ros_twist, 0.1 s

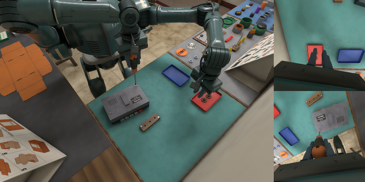R 323 64 220, 1 0 -100, 0 -100 0, 31. L 512 285 111, 0 0 -100, -100 -9 0, 18. Base. Camera 756 -77 676, -53 18 -83, 39 92 -5

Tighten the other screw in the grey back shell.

right_twist: {linear: {x: 0.000, y: 0.000, z: 0.000}, angular: {x: 0.00, y: 0.00, z: 2.08}}
right_gripper: {position: 0.001}
left_twist: {linear: {x: 0.000, y: 0.000, z: 0.000}, angular: {x: 0.00, y: 0.00, z: 0.00}}
left_gripper: {position: 0.018}
cmd_vel: {linear: {x: 0.000, y: 0.000}, angular: {z: 0.00}}
